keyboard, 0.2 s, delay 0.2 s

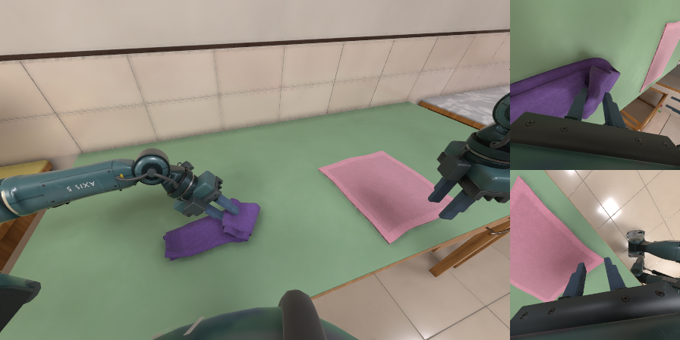R 385 317 263, 1 100 -1, -17 -1 -99, 34. L -67 404 308, 65 76 3, 76 -65 5, 30. Base. Camera 1271, 0 65 76, 100 0 0

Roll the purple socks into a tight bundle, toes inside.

L> a9 r12 e1 j3
